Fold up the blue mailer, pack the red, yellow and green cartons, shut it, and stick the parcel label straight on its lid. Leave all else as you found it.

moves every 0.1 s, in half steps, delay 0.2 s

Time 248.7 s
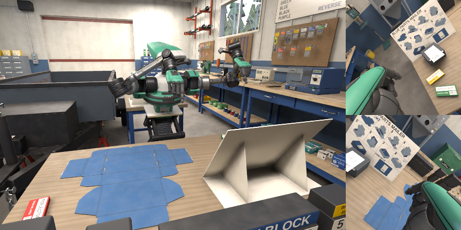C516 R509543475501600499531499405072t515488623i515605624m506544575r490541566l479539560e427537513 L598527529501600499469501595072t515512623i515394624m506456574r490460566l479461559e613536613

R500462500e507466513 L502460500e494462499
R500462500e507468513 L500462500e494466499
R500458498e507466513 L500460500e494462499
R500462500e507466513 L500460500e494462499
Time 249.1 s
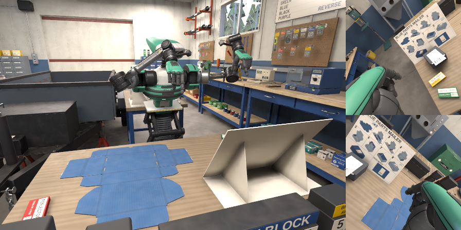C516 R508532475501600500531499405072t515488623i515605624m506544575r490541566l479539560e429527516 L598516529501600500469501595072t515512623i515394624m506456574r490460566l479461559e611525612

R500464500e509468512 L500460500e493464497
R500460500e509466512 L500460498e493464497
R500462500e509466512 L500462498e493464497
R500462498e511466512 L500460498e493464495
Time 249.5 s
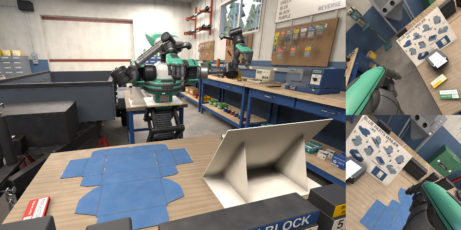C516 R509524475501600500531499405072t515488623i515605624m506544575r490541566l479539560e431522519 L598509529501600500469501595072t515512623i515394624m506456574r490460566l479461559e610519612

R500460498500500500500e513468512 L502460498e493464495
R500468500e513474512 L502468498502500500500e493470495
R500478498e511480512 L502478498e494476499
R502490498500500500500e512494508 Le495490495
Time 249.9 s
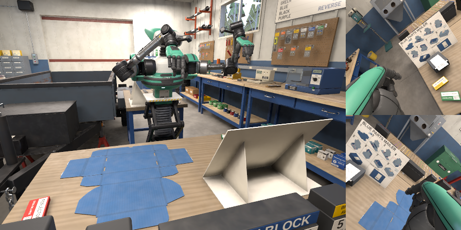C516 R508515474500600500531500405072t515488623i515606624m506544575r490541566l479539560e433514522 L598500528501600500469500595072t515512623i515394624m506456574r490460566l479461559e608510611

Re511504502
hold
R500496498500500500500
hold
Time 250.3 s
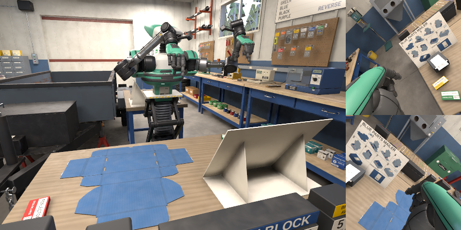C516 R509515474500600500531500405072t515488623i515606624m506544575r490541566l479539560e435514523 L598499528501600501469500595072t515512623i515394624m506456574r490460566l479461559e607509611

hold
B502498500
B506491499
B512482497
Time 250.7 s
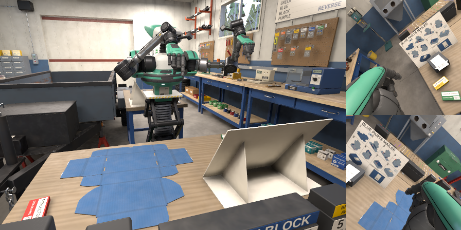C516 R509514474500600500531500405072t515488623i515606624m506544575r490541566l479539560e435514523 L598499528501600500469500595072t515512623i515394624m506456574r490460566l479461559e607509610

B518473495
B524465494
B529458493
B533453492
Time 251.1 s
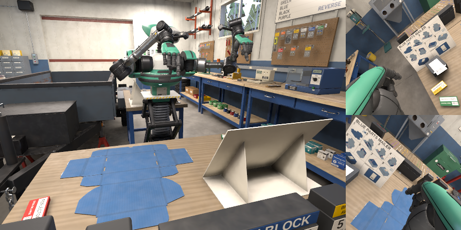C516 R499514464500600500530500405072t515488623i515606624m506544575r490541566l479539560e426514513 L590499517501600500471500596072t515512623i515394624m506456574r490460566l479461559e600509599

B535449491
B537446491
B537445491
B537446491
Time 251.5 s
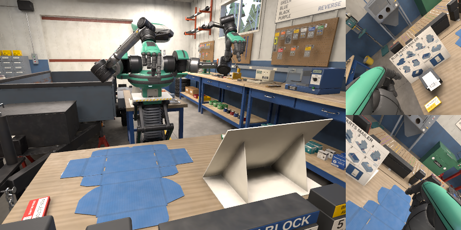C516 R482514445500600500528500404072t515488623i515606624m506544575r490541566l479539560e412513499 L574499496501600500473500596072t515512623i515394624m506456574r490460566l479461559e588509581

B535448492
B533452492
B529457493
B525464494
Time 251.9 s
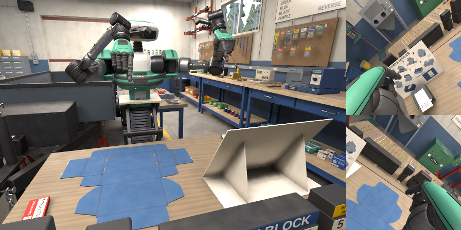C516 R458515421500600500525500403072t515488623i515606624m506544575r490541566l479539560e388513475 L551499469501600501475500597072t515512623i515394624m506456574r490460566l479461559e565509552

B520471495
B515480496
B508489498
hold
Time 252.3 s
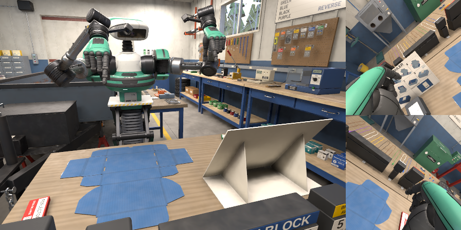C516 R445515409501600501524500403072t515488623i515606624m506544575r490541566l479539560e376513464 L538499456501600501477500597072t515512623i515394624m506456574r490460566l479461559e555509538

hold
hold
R500498502
hold
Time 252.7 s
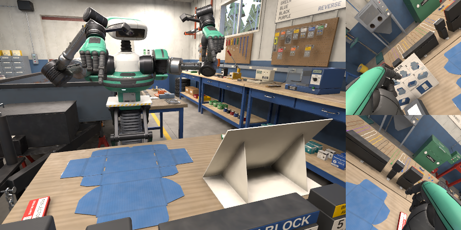C516 R445514409500600500524500403072t515488623i515606624m506544575r490541566l479539560e375513463 L539499456501600500477500597072t515512623i515394624m506456574r490460566l479461559e554509537

hold
hold
hold
R488532519498486498500t500502501i500498501 L484538510498514500500t500498501i500502501
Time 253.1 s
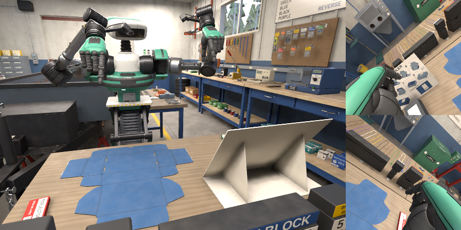C516 R445515408500600500524500403072t515488623i515606624m506544575r490541566l479539560e375513463 L538499455501600500477500597072t515512623i515394624m506456574r490460566l479461559e554509537

R472568534497472496500t500507501i500493501 L464580514496528501500t500493502i500507502
R464588542497466496500t500512501i500488501 L455598518496534501500t500488501i500512501
R464584542497466496500t500514501i500489500 L455596518496534503500t500487501i500512501
R466584544500466498500i500493498 L457596519496534503500i499508498
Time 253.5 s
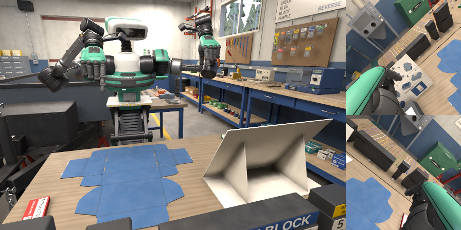C516 R441526414502600498539498408062t515493624i515597626m506544575r490541566l479539560e364524466 L533512458500600498493502600062t515506625i515403626m506456574r490460566l479461559e557514547

R468582543500468498500i500492490 L459596519496532503500i499509490
R468584543497468496500t500501497i500488483 L459598517496532503500i500511483
R466584542497466496500t500504493i500490485 L459598517495534503500t500500497i501509484
R465584540499466496500t500510485i500497492e426524556 L457596517495534503500t500496493i501502493
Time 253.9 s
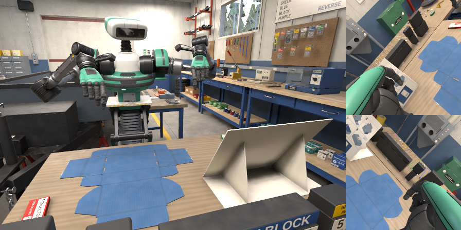C516 R435541422504600497557496418045t515504625i516585620m506544575r490541566l479539560e353534473 L525530461498600496514504599045t515496626i515416620m506456574r490460566l479461559e558515558

R465582540499466496500t500510484i500499498 L459596517496534503500t500491486i500501498
R468584541497466496500t500508495i500497499m500500499r500500499 L459598517496534503500t500489484i500501499
R468584541497466496500t500507505i502490497m500500497r500500497l500500498 L461598516496532503500t501489495i501506497m500500499r500500499
R468584541500468498500t500499499i500500499m500499500r500499500l501500500 L461598516496532501500t499504504i500501499m500500501
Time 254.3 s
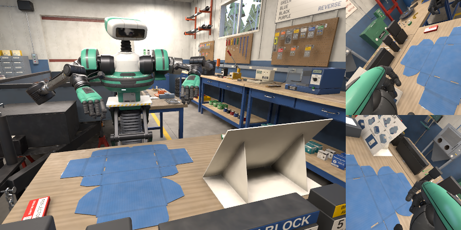C516 R427562432508600497578492438030t516516610i516577608m506544574r490541566l479539560e334540488 L514554465495600494541508591033t516487612i516422608m506456574r490460566l479461559e558513568

R468584541499468496500t500502496i500498499m500499500r499500500 L459598517496534501500t500500498m500500501
R468584541497466496500t500498494i499505501m500500501r500500501l500500501 L459598517496534503500t499496497i500503500m500500499
R465584540497466496500t500499496 L459598517496532503500t501485494i502511497m500500497r500500497l500500498e493542485
R465584540497466496500 L459598517495532503500t501500496i500498500m500500499r500499500l500500501e490544484
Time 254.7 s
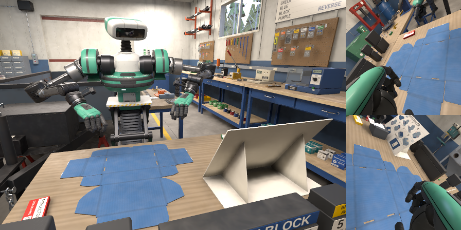C516 R421577440511599497589489455025t516518610i517574607m506543574r490540566l479539559e326540496 L507572468492599493559510580030t516485612i516424607m506456575r490460566l479461559e558517567

R467582539497468496500t500499499 L459596517495534503500t500504497m500500501r500500501l500500501
R469578539498470498500 L461592516496532501500
R474568534498472498500 L466584513496528501500
R481550524500478498500 L473562510498522500500t500501500
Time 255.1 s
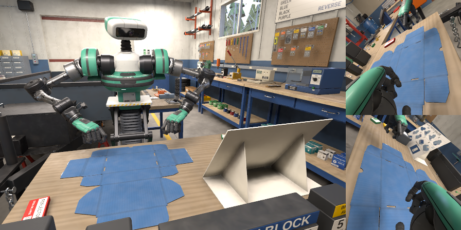C516 R414595449514599498597486478029t516517607i516577607m506544574r490540566l478539559e320538504 L498593472488599492576514563027t516482607i516424607m506456574r490460566l479461559e556527564

R487532517500486498500 L483540508498514500500
R494516509500492500500 L493520504
L498506502500502500500
hold
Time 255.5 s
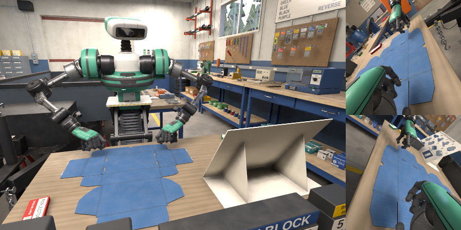C516 R410605454515599499598485492029t516516607i516577607m506544574r490540566l478539559e319540507 L492605473487599492584516552029t516483607i516423607m506456574r490460566l479461560e553537561

hold
hold
hold
R496518499 L496516499
R493534497500500498500 L491532496498500502500
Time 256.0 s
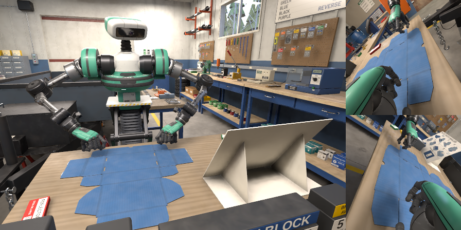C516 R410605454515599499599485492029t516516607i516577607m506544574r490540566l478539559e319540507 L492605474486599492584516551029t516483607i516423607m506456574r490460566l479461560e553537561

R493536497 L489532496
R493526497 L491522498
R500514500 L493512497
R507506503 L491504498
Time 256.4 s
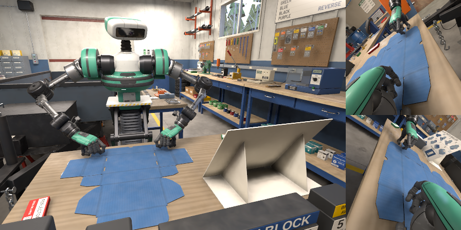C516 R409611453516599499598484492029t516516607i516577607m506544574r490540566l478539559e320542508 L491610473485599492584517551029t516483607i516423607m506456574r490460566l479461560e551540560

R513506501 L487504497
R515504501 L485504497
R511504502 L487502499
R509500504 L492500500t501500500
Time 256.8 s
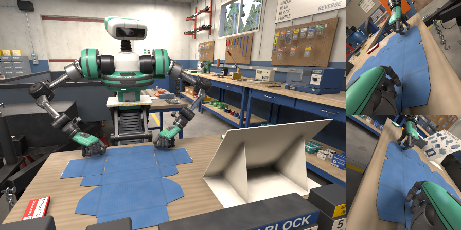C516 R410611453515599499599485492029t515516607i516577607m506544574r490540566l478539559e321543508 L489610472486599491584516551029t515483607i516423607m506456574r490460566l479461560e550542559

R507494505502500498500 L491492498
R507484503 L491482498
R509474502t502503499 L491472498500500502500t502498499
R511468504 L489468498t502497498
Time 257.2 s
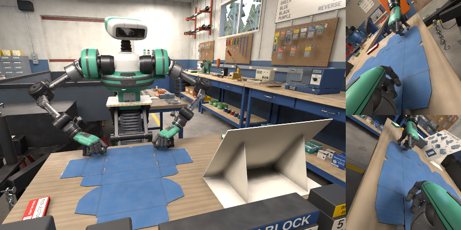C516 R411610453515599499599485492031t515514608i516577607m506544574r490540566l478539559e321544507 L488610472486599492584516551031t515486608i516423607m506456574r490460566l479461560e550542559

R515468505t502504498 L484468499t503496498
R520468506t502504498 L479470498
R524470507t503505497 L475470497t503496498
R526474509t501502499i500498500 L473474495t502498500i500502501
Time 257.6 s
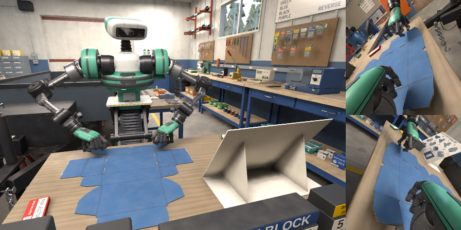C516 R413603454515599499599485492031t515514608i516577607m506544574r490540566l478539559e320541507 L487603472486599492585516551031t515485607i516423607m506456574r490460566l479461560e551539559

R527480511t501505499i501496499 L473480495t501496500i500502500
R527484511t501504500m500500498r500500498l501500498 L473484497t501496500i500504500m500500498r500499498l500500498
R527488511t501504500m500500497 L471488498i500503499
R529492510i500499500r500500498l500501498 L471490496m500500497r500500497
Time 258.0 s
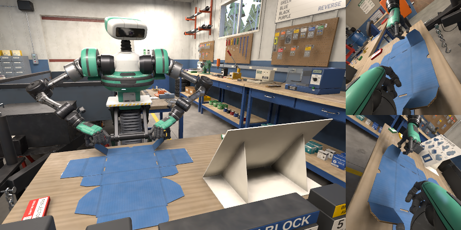C516 R416598455515599499599485492028t515516607i517574607m506544574r490540566l478539559e321541506 L483597471486599492585516551029t515484607i516424607m506456574r490460566l479461560e551539557

R529496510t502506499i500496500m500500498r500501498 L471494496t502493499i501504499r500500498l501499498
R529498510t502506499i500496500m500500498l500501498 L469498496t502493499m500500498r500500498e497506486
R529502510t502506499i500495499r500501498 L469502496t502493499i501504499m500500498r500499498
R529506510t502505500i500496499m500500498 L471506496t502495499i500504499m500500498l500500499
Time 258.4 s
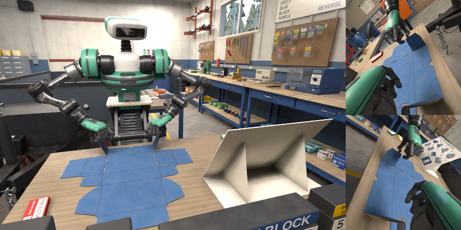C516 R422594457516599499598484492020t515521605i517570606m506544570r490541563l479540557e323542504 L477594470486599492584516551021t515479605i517429606m506456571r490460563l479460556e550540554

R526510509t502505500i501495499l500500499 L473508495t502496500i501505499l500500499
R526510509t502504501i501495500r499500499 L473510495t502497501i501505500m500500499r500500498l500500499
R526512509t502503501i501495499m500500499r499500498l500500499 L473512497t501497501i500505499m500500499l500500499
R524514509t501503501i500494499m500500499 L475514497t501496501i500505499m500500498l500500499
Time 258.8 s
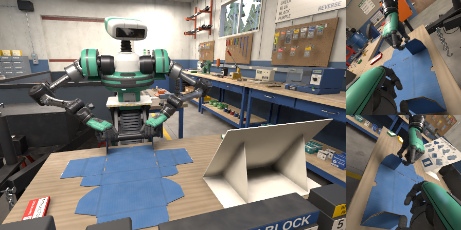C516 R427595458516599500598484492008t516531603i518564605m506544568r490541561l478540555e326546502 L471594469486599492584516551010t517470603i518435605m506456569r490459561l479460555e549543551

R524518509t501504501i501494499m500500499 L475518497t501495500i501506499r500499499
R526516507t500503500i500497500 L474516495t500497500i500503500
R524518505t500500501i500500502m500500501r500500501 L474518495t500500501i500500502m500500501r500500501l501500501
R524520505t500497502i499504503m500500507r500499506l501499505 L476520495t500500501i500500502m500500503r500501502
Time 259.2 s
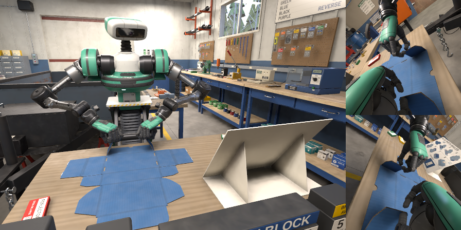C516 R432598460516599500598484492002t518534604i519558605m506544567r490541560l478540554e328549502 L467597468486599492584516551002t518466604i519440604m506456567r490459560l478460554e547546549

R522524506t500497503 L481524496i500501501
R517526505t500497503e513510495 L483526495t500502502i499498501m500500505r500501505l500501504
R511528502 L489528498t500503502i499498501m500500505l500501504
R504530501 L496530499t500504502m500501503r500501503
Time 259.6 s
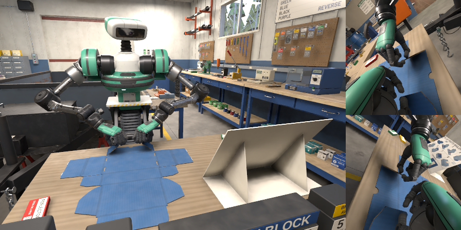C516 R437603461516599500598484492005t518532606i518562608m506543574r490540566l479539559e333553501 L462602467485599492584517551002t518465605i518440607m506457570r490460562l479460556e543551547

R496530499 L504530501t500503502m500500502r500500501
R489526498 L509528502
R491518498 L509518502
R496502499t500496500i500503500 L504502501t500504500i500497500
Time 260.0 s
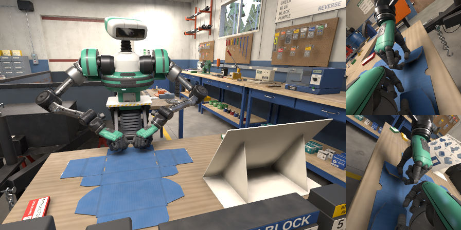C516 R437609461516599500598484492006t518532607i518562608m506543574r490540566l479539559e334554501 L462608467485599492584517551006t518469607i518438608m506457574r490460566l479461559e542552547

R491468498t499490502i499508500 L508468500t499511502i499491500
R489432494t499493501i499503500 L514432499t499507501i499496500
R483416487t499494500i499506500 L522414496t499507500i499494500
R479422478t499492500i499509500 L529422490t499507499i499492500
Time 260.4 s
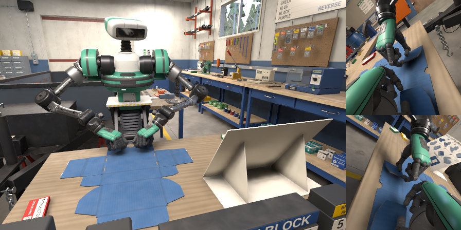C516 R435605460516599500598484492014t517526608i518567608m506544574r490540566l479539559e332553502 L463604467485599492584517551015t517475607i517433608m506457574r490460566l479461559e542551548

R470442455t498492500 L545442472t498507500i499491500
R463464430i499506500 L564462454t499505500
R457482411t500498499 L579482439t500502500
R455492401 L586492431
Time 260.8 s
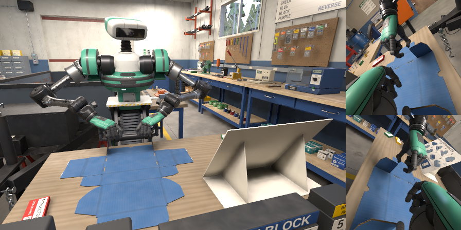C516 R429590451516599499598484492028t515517608i516577608m506544574r490540566l479539559e329546498 L473589462486599492584517551028t515483607i516423608m506457574r490460566l479461559e547544547

R460504398 L583504428
R469516398 L576516425
R481532400 L563532420
R492546402 L550546416
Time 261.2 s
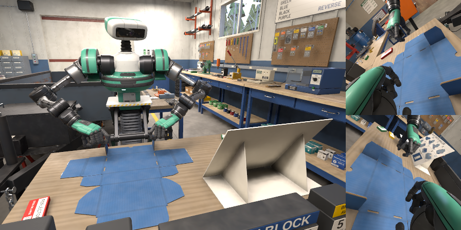C516 R421590433516599500598484492029t516516607i516577608m506544574r490540566l479539559e332546494 L489589449485599492584517551029t516484607i516423608m506457574r490460566l479461559e546544542

R499554406 L542554418
R503554416 L537554423
R505542436 L527542443
R504526458 L517528462
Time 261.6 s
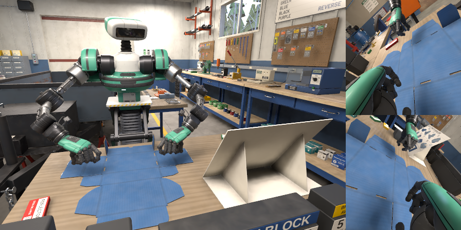C516 R420601410517599501598484492029t516516607i516577608m506544574r490540566l479539559e351549482 L500601429485599493584517551029t516484607i516423608m506457574r490460566l479461559e535547525

R500512480 L508514482
hold
hold
hold
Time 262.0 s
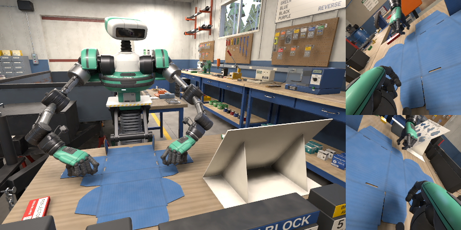C516 R420605404516599500598484492029t516516607i516577608m506544574r490540566l479539559e358548479 L502604424485599492584517551029t516484607i516423608m506457574r490460566l479461559e530547519

R502518502 L500518500
R502536502500502502500 L500534498
R502538502 L498534498
R502524500 L498524498
